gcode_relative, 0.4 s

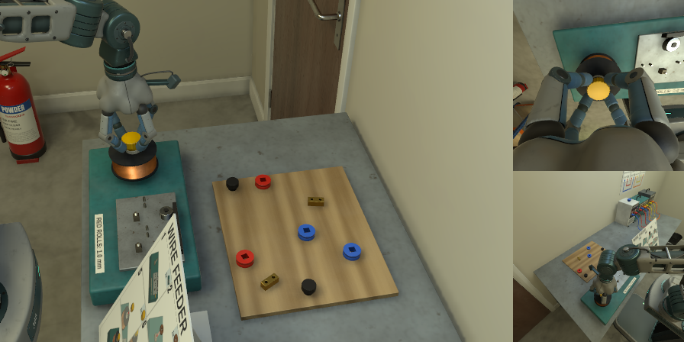R 371 328 138, 0 0 -100, -78 -63 0, 34, tips 0 -27 157, 27 0 158, 0 26 158, -27 0 157. Base. Camera 397 -698 959, 17 72 -67, 98 -21 2

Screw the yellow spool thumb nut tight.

G91 G1 X0.7 Y0.3 Z-0.1 A0.0 B0.0 C2.8 S40.9
M100 (thumb) 0.0 -12.6 3.4
M100 (index) 19.5 0.0 6.7
M100 (middle) 0.0 19.4 6.8
M100 (ring) -18.5 0.0 5.8
